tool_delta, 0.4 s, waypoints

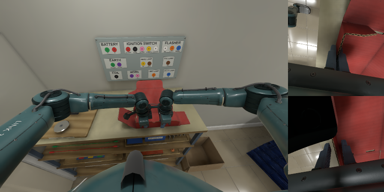R 106 513 332, 0 100 0, -8 0 100, 26. L 7 519 325, 11 99 2, -7 -1 100, 3. Base. Camera 553, 0 66 75, 100 0 0

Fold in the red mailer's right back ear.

R479512430503507516500 L500500501501500500497
